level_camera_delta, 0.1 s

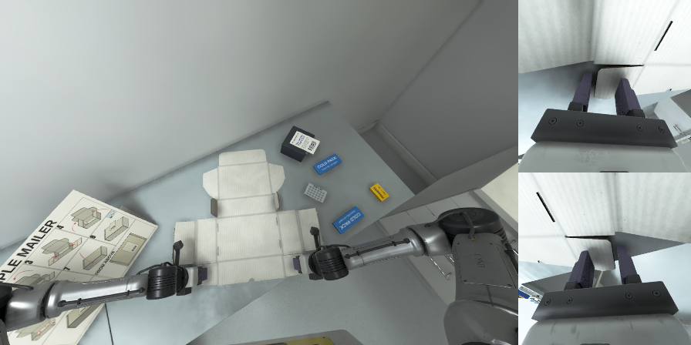R 158 767 -21, -29 96 -3, 95 29 10, 40. L -218 768 -59, 29 96 3, 95 -29 10, 40. Base. Head -6 66. Camera 789, 0 91 41, 100 0 0

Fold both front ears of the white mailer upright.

R489497498500500500500 L512496501500500500500 B500500500 E501500
